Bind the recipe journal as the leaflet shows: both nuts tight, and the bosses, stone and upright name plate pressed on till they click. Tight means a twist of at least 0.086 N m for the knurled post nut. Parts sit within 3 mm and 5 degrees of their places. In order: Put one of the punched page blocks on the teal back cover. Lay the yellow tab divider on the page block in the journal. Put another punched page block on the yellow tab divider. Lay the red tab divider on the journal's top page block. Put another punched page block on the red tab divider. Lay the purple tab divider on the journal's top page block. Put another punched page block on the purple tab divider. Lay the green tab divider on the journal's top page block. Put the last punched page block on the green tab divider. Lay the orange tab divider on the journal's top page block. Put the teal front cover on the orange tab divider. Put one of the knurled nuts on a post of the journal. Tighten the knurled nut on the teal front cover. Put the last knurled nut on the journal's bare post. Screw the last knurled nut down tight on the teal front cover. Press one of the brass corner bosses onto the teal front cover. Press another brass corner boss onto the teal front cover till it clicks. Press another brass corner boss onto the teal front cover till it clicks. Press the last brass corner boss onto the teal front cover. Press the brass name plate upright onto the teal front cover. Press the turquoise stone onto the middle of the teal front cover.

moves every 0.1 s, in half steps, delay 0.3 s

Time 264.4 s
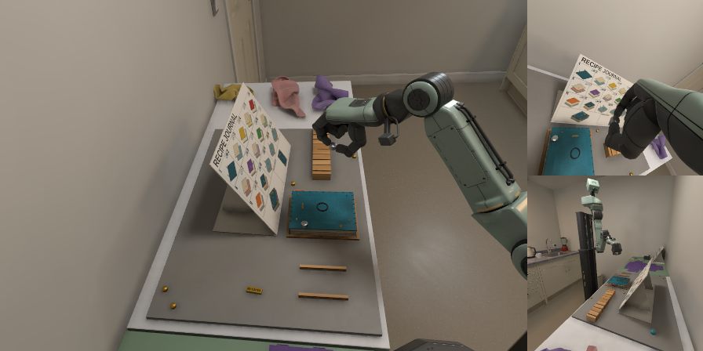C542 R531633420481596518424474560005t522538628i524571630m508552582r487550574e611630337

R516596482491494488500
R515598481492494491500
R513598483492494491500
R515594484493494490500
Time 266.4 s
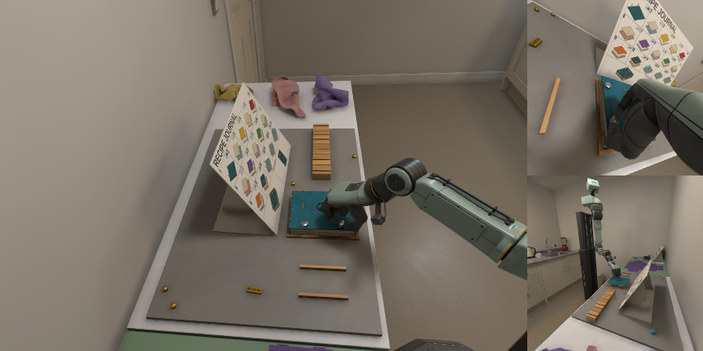C542 R537689408498600502421497562005t522537629i524571630m508552582r487550574e620630325

R503502500500528500500
R501502498500526500500
R500502500501522498500
R500502500501516498500
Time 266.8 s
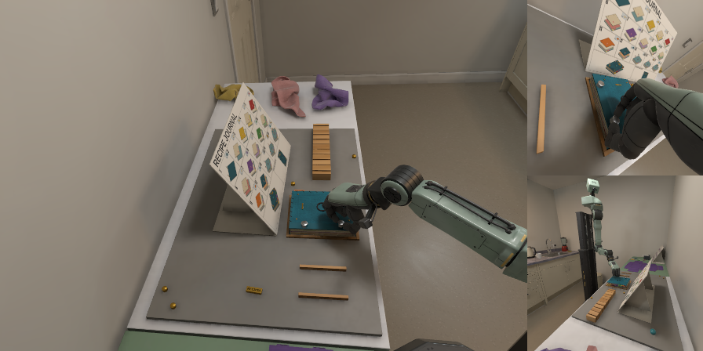C542 R538689408498600503437496577005t522537629i524570630m508552582r487550574e621629324

hold
hold
hold
R501502498500512500500t500504499i501496498r500500499
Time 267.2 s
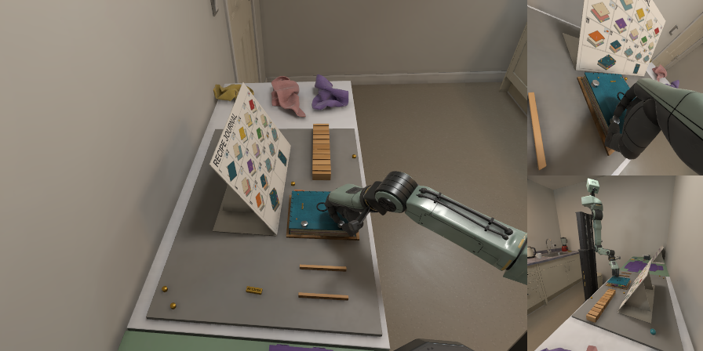C542 R538689408498600504449496586005t522537629i524570630m508552582r487550574e622629325

R501504498498524499500t500506498i501495497m500501497r500501497
R500504497498526499500m500500496
R500504497500528500500t501506498i501494498r500501497
R500502497500538500500m500501497r500501497
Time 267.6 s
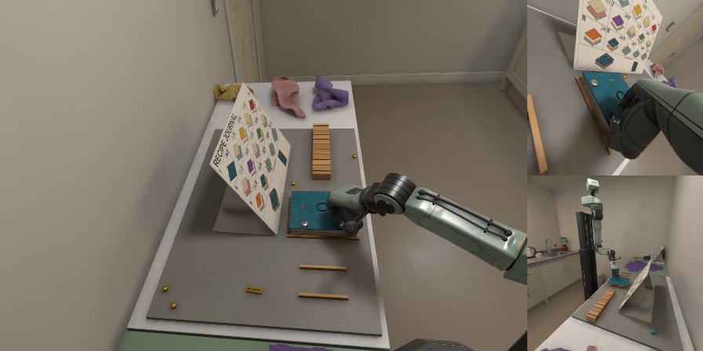C542 R538690407499600503455496589005t522537629i524570630m508552582r487550573e622629325

R500500497500550500500
R500502497500556500500m500501498r500501498
R500502497498564499500
R500502497498570499500
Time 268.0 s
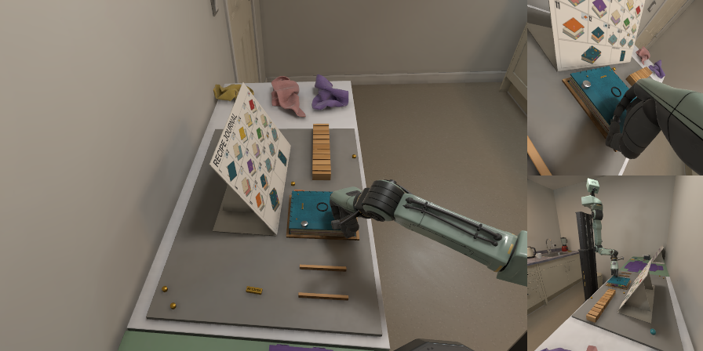C542 R538690407499600503480497598004t521538628i524570630m508553578r486551569e620630327

R498502496498574499500
R498500496498576499500
R497500498500578497500
R497500498500570497500
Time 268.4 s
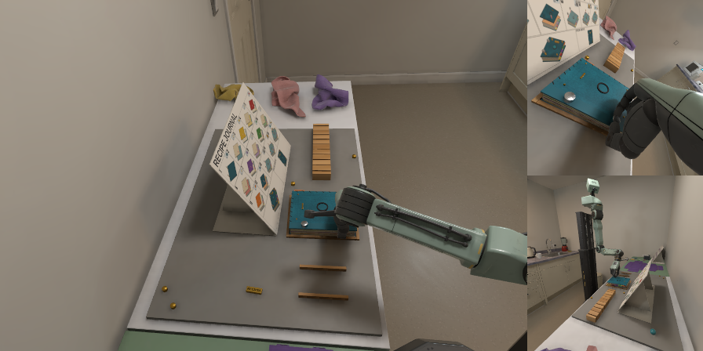C542 R538690407500600503530497595004t522538628i524570631m508554576r486552568e611630333

R497500498497540498500
hold
R500500500498502499500
hold
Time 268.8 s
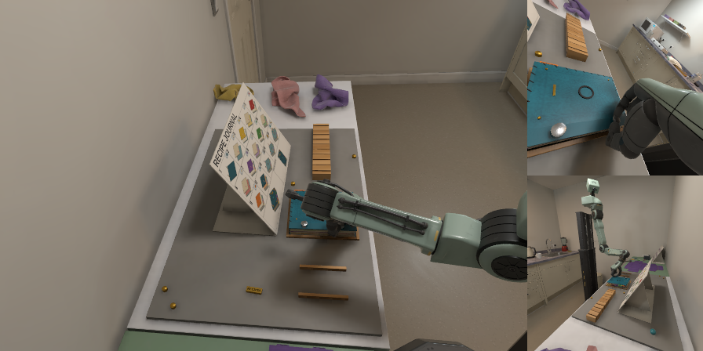C542 R538690406502600503574496567004t522538628i524570631m508554576r486552568e595627341

hold
R498502499
hold
Rt501502499i501497499
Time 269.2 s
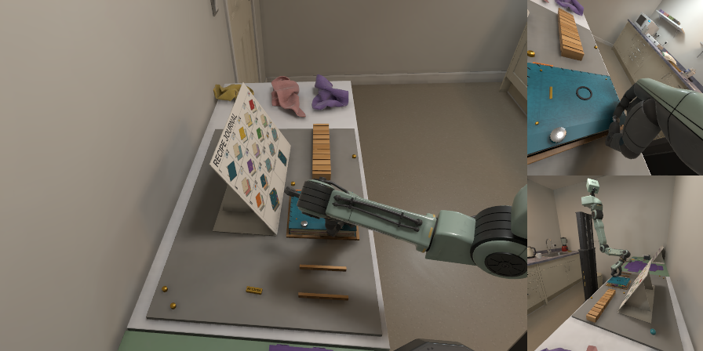C542 R538690406503600503576496565004t522538629i524570631m508554576r486552568e592627342

Rt500499500i500499500
Ri500501500
Rt500499500
Rt500499500i500501499
Rt500498500i500501500
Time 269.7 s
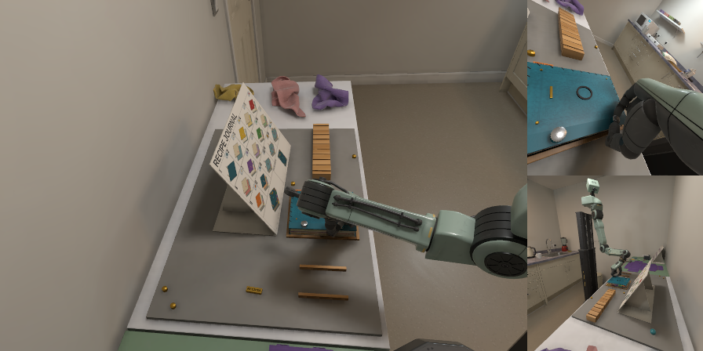C542 R538690406503600502576496565006t522537629i524571631m508554576r486552568e592627342

Rt500495500i499506500m500500501r500499501
Rt501497500i499508500m500499506r500498505
Rt501499500i499506499m500500507r500499506
Ri500502500m500500507r500499506
R502500501499476502500t500501500m499500507r500499506
R502500501499438502500t500501500i500499500m499499506r500499505
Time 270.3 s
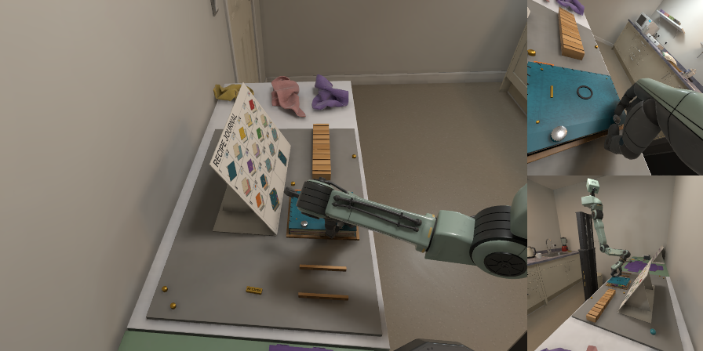C542 R538690406503600502576496565013t522533629i524577631m508553578r487551569e592627342

R502500501500418500500r500499504
R502500501502414501500m500500502
R502500501502418501500
R500500503502428501500r500500501
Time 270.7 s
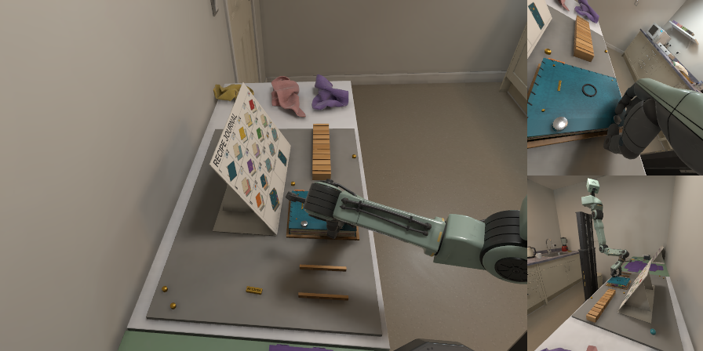C542 R538691406502600502560497580012t522534629i524579630m508553587r487549577e599628339

R499500504502436501500
R500498503500440503500
R500498500500444503500
R500500500500450503500
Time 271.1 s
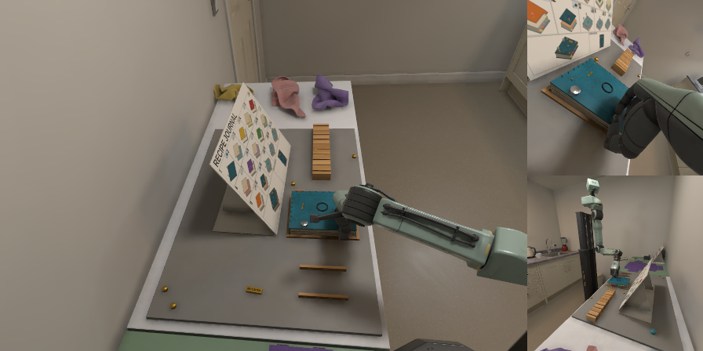C542 R538691407501600502504498600012t522535629i523578630m508552589r487549579e615630331

R499500502502454501500
R500500503502454501500
R500500503499454502500
R499500502499456502500
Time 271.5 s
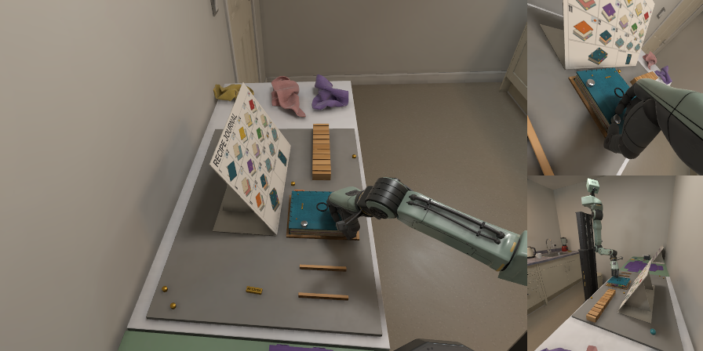C542 R538691407500600502462498592012t522535629i523578630m508552589r487549580e621630326

R499500502502456501500
R500500500500456500500
R499498502500456500500
R499498502499452502500
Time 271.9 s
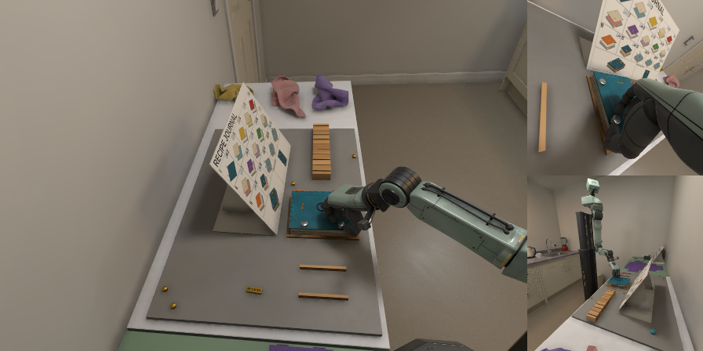C542 R538691407499600502432498574012t522535629i523578630m508552589r487549580e621629325

R499500502499448502500
R499500502500446500500
R498500499500444500500
R497500500498438499500
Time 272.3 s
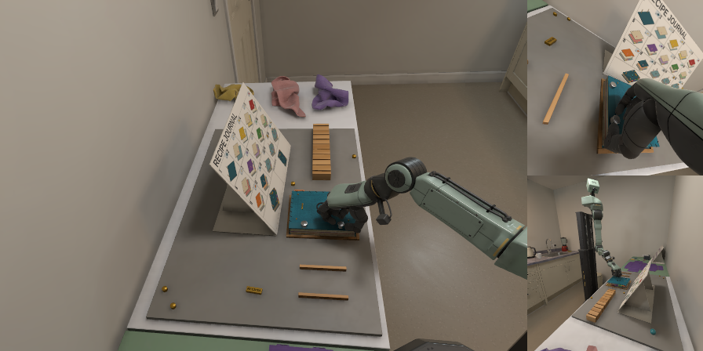C542 R537690407498600502411497545011t522535629i523578630m508552589r487549580e618630327

R497502500498428499500
R497500500498420499500
R498500499498412499500
R498500499500406497500
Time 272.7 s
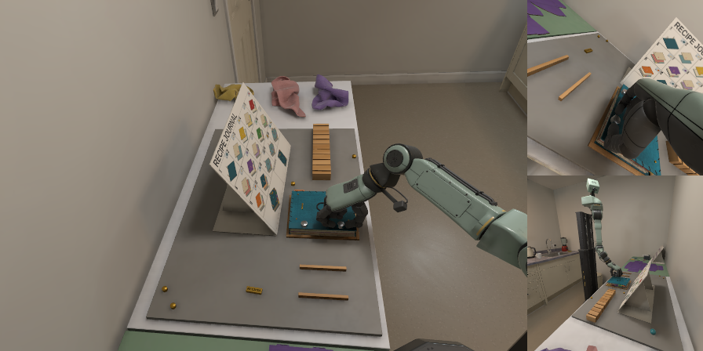C542 R537690407497600501400497503011t522535629i523578630m508552589r487549580e612630337

R498500499500402497500
R498502499497416498500
R498500499497456498500
hold
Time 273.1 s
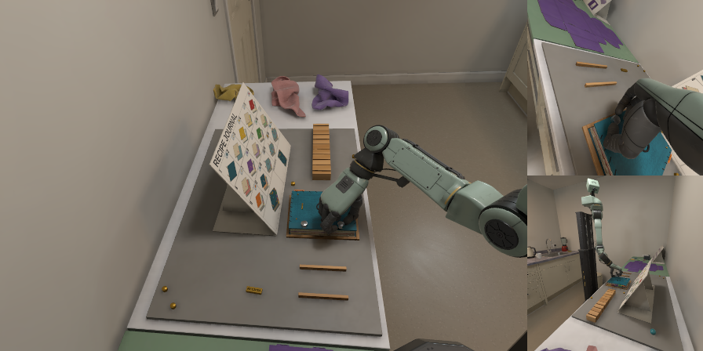C542 R536690407497600500419497441011t523535628i523578630m508552589r487549580e602626355

R501498498500498497500
hold
R500500500
hold
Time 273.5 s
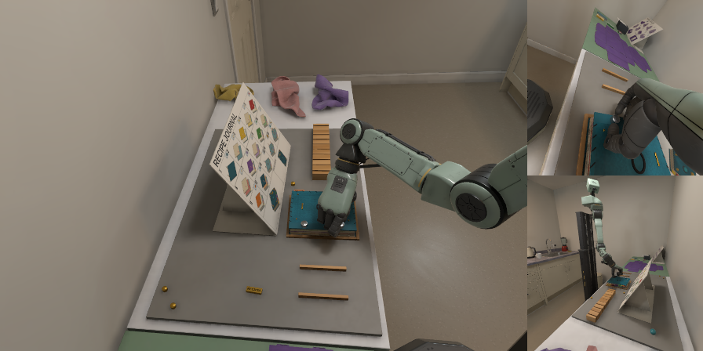C542 R536691407498600498448497415011t522535628i523578630m508552589r487549580e594622365

hold
R500502500
hold
hold
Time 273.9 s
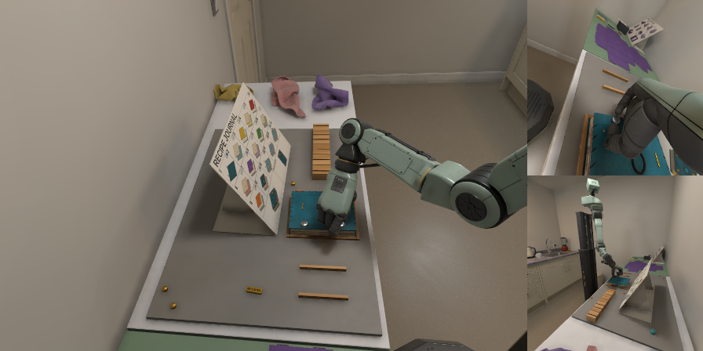C542 R536690407499600498448497415011t522535628i523578630m508552589r487549580e594622365

hold
Rt500502500i500498500
Rt500504500i501495500
hold
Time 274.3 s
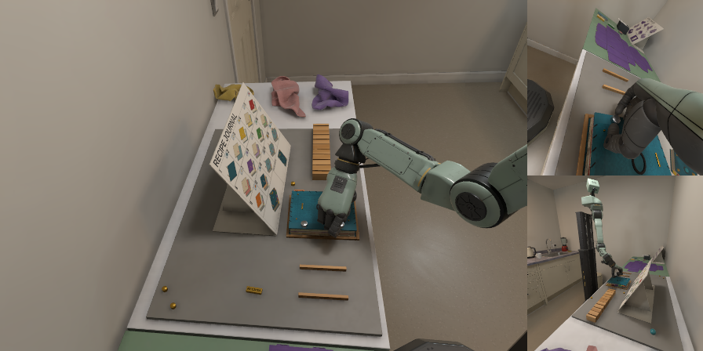C542 R536691407499600498448497415011t523535628i523578630m508552589r487549580e594621365

Rt500503500i501495500
Rt500499500i500495500
Rt500497500
Rt500499500i500499500
Rt500503499i500497498m500500498r500500498
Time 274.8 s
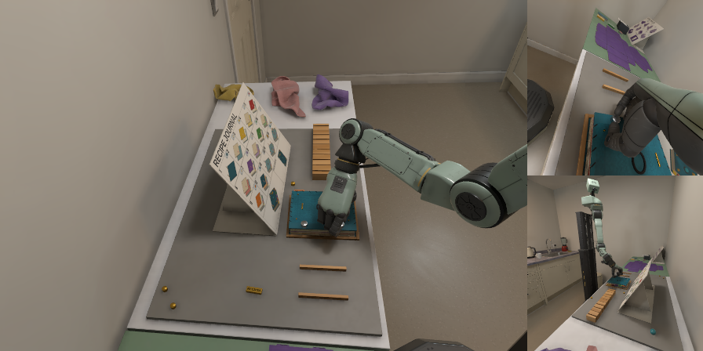C542 R536691407499600498448497415006t523538629i524574630m508552589r487549580e594621365

Rt500507497i501494496m500500496r500500496
R500500500t500508497i501493496
R500500500500514500500t501508497i502492497m500500496r500500496
R502500501500552500500i501492497m500500496r500500497
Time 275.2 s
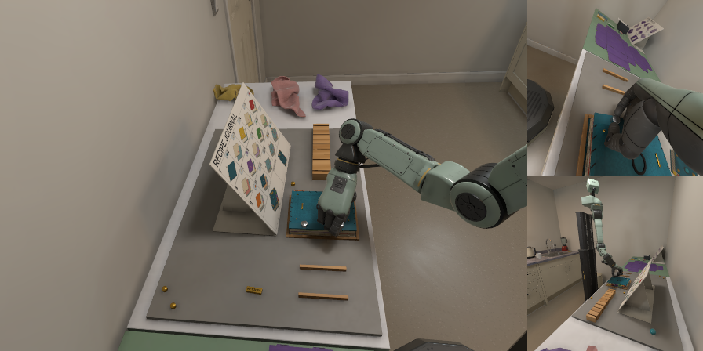C542 R536691407499600498448497415005t522538628i524571630m508553588r487549579e594621365

R503498502500582500500m500500496r500500497
R504498501502592501500m500500496r500501497
R503500500502592501500m500500496r500501497
R503500500500586503500
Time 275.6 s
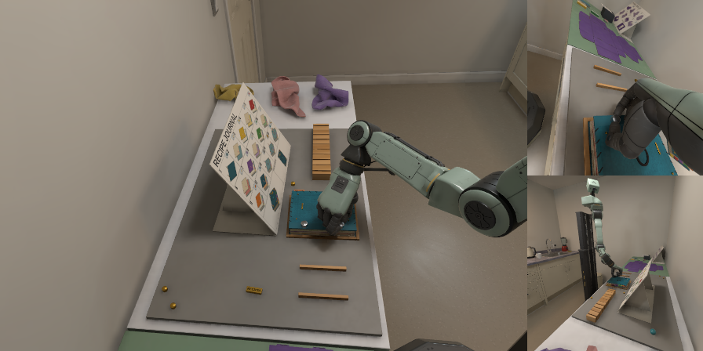C542 R536691407499600498428498431003t522539628i524570630m508553583r487549574e597623361

R502500501500580503500m500500497r500501497
R503500500502572501500
R501498498503562500500m500501498r500501497
R501500498503558500500
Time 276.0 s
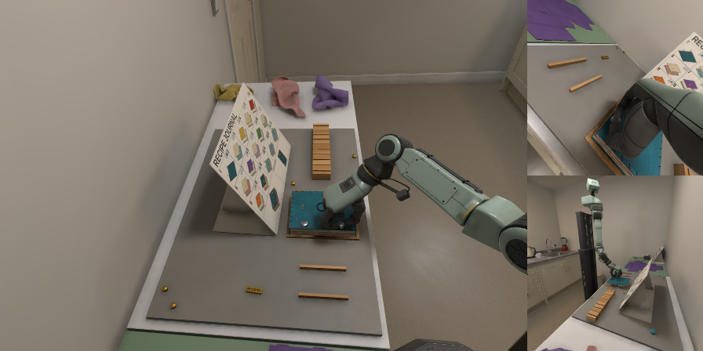C542 R537691407498600499400497491003t522539628i524570630m508553579r487550571e609629343

R501500498502554501500
R501498498502550501500
R501498498502546501500
R500498497503546500500
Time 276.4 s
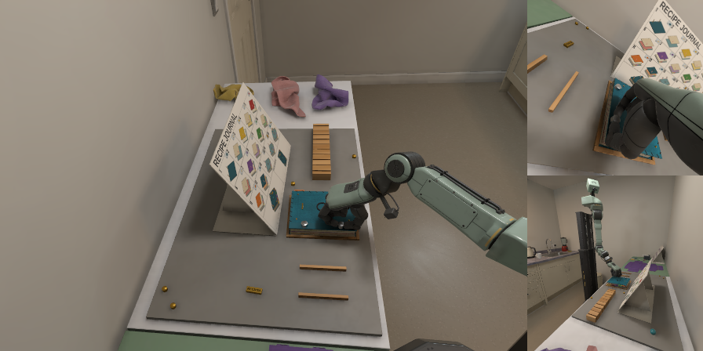C542 R537691407498600500408498538004t522539628i524570630m508554576r487551568e616630330

R500498497503546500500
R500500497502544501500
R500500497500544500500
R500500497501544498500
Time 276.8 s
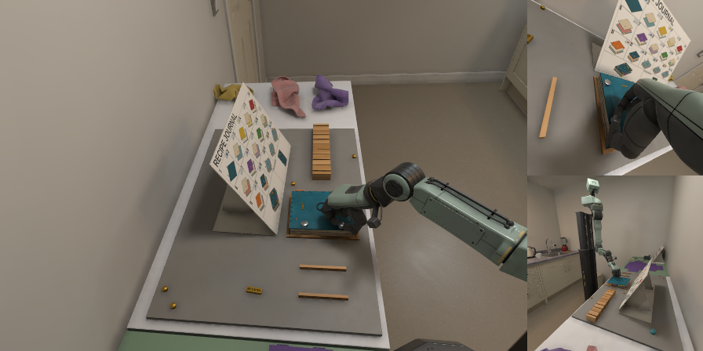C542 R538691407498600502427498569004t522539628i524570630m508554576r487551567e620630325

R498500499501546498500
R500500497501548498500
R500498497501550498500
R498500499500550500500
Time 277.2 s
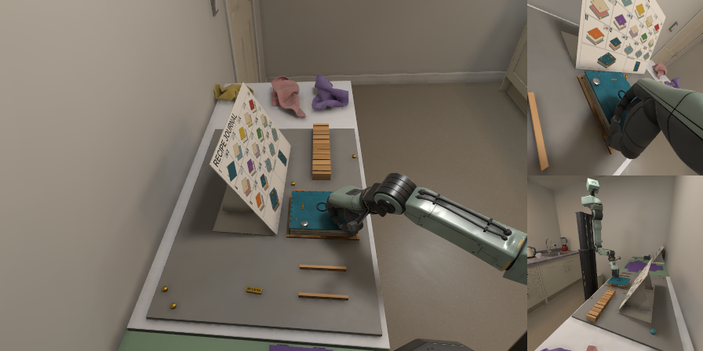C542 R538691407498600502454497589004t522539628i524570630m508554576r487551567e622629325

R500500497500556500500
R498498496500564497500
R498500496500570497500
R497500498498578499500
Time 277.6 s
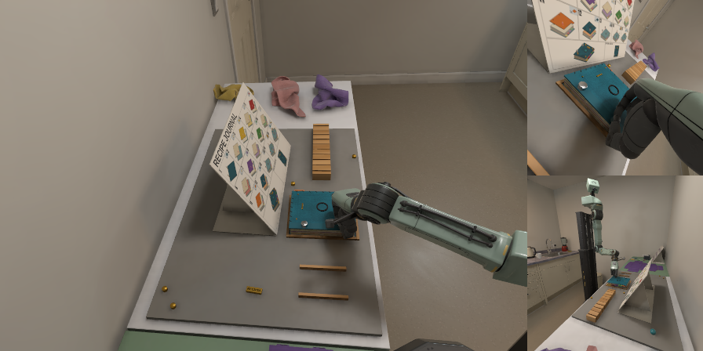C542 R538691407499600503491497600004t522539628i524570630m508554576r487551567e619630328

R497500498498586499500
R497500498498592496500
R495498496498588496500
R497498498498558496500
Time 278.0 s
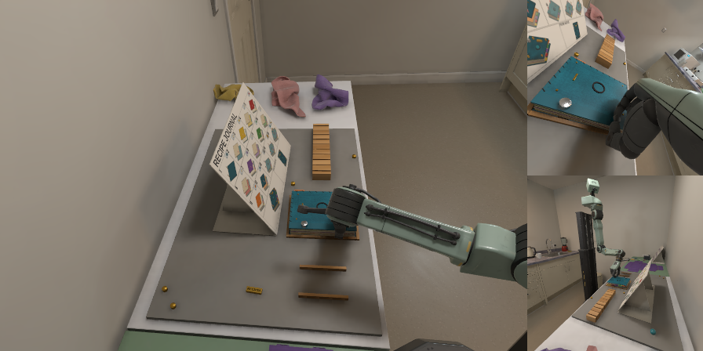C542 R538691407500600503546497589004t522539628i524570630m508554576r487551567e607629335

R498498499497522498500
hold
hold
Rt502504498i501496498
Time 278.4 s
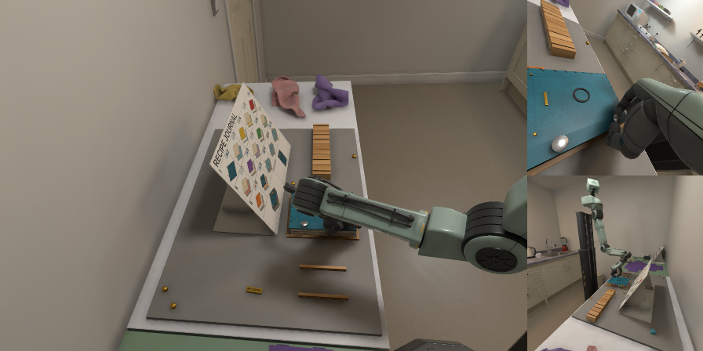C542 R538691406502600502584497554004t522539628i524570630m508554576r487551567e590626344

Rt500501500i500499500
Rt500499500i500501500
hold
Rt500499500i500501500
